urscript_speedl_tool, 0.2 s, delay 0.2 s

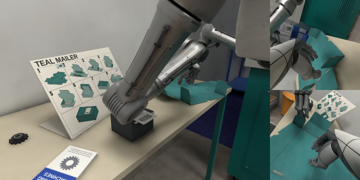R 341 274 986, 3 100 -6, -90 0 -43, 31, tips 15 27 134, 25 74 136, 7 74 135, -11 75 131. L 242 264 798, -20 88 42, -90 0 -43, 40, tips 14 -23 134, 25 -79 135, 7 -79 135, -11 -79 132. Base. Camera 372, 0 36 93, 100 1 0

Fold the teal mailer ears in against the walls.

speedl(in_tool([-0.119, -0.141, -0.076, 0.00, 0.43, 0.00]), a=5) # right
rq_move(166) # right
set_thumb([-0.003, -0.011, 0.000]) # right
set_index([0.000, 0.012, 0.000]) # right
set_middle([0.000, 0.012, 0.000]) # right
set_ring([0.000, 0.008, 0.000]) # right
speedl(in_tool([0.000, -0.002, 0.000, 0.00, 0.00, 0.00]), a=5) # left
rq_move(156) # left
set_thumb([0.000, 0.000, 0.000]) # left
set_index([0.000, 0.000, 0.000]) # left
set_middle([0.000, 0.000, 0.000]) # left
set_ring([0.000, 0.000, 0.000]) # left
set_base([0.000, 0.000, 0.00])
